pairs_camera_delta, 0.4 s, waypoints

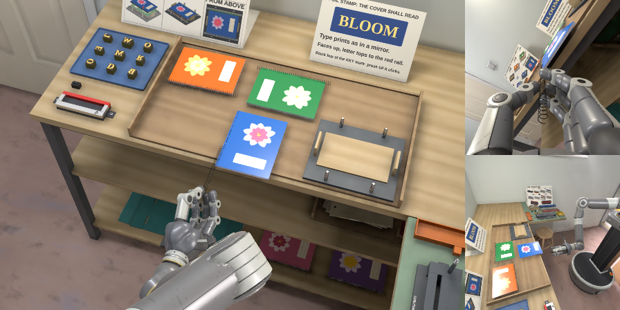R -79 109 1511, 30 -77 56, 47 63 62, 8, tips 0 -16 175, 30 2 176, 0 15 178, -30 6 176. Base. Camera 1303, -1 -59 -81

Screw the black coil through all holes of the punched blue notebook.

position x=+0 y=+0 z=+0 rotation rx=-0.6 ry=+0.6 rz=-0.5 grip=+1 thumb thumb_x=+0 thumb_y=-2 thumb_z=+0 index index_x=+0 index_y=+0 index_z=+0 middle middle_x=+0 middle_y=+2 middle_z=+0 ring ring_x=+0 ring_y=+1 ring_z=+0 | base forward=+0 left=+0 turn_left=+0.0
